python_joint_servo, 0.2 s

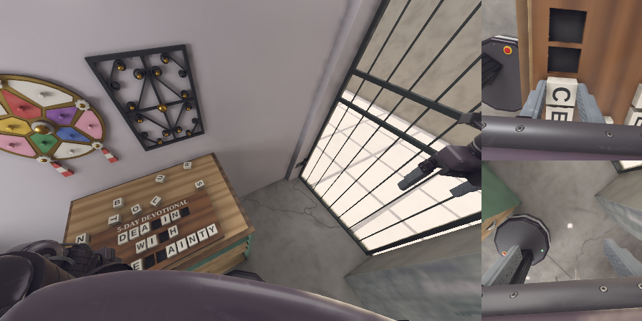R joints -5 132 3 110 -69 37 120, 402 -417 380, 0 0 -100, 0 -100 0, 110. L joints 76 123 -130 127 -41 -21 26, 123 428 56, 0 0 -100, 82 58 0, 39. Torso joints 798. Base. Camera 129 13 725, 64 10 -76, 16 -99 0
right.servo_j([-0.093, 2.303, 0.050, 1.924, -1.208, 0.651, 2.102])
right.gripper.move(0.110)
left.servo_j([1.331, 2.145, -2.269, 2.215, -0.717, -0.371, 0.461])
left.gripper.move(0.039)
torso.move(0.798)
base.move(0.000, 0.000, 0.000)

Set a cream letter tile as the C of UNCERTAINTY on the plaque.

left.servo_j([1.335, 2.129, -2.291, 2.200, -0.695, -0.372, 0.457])
left.gripper.move(0.029)
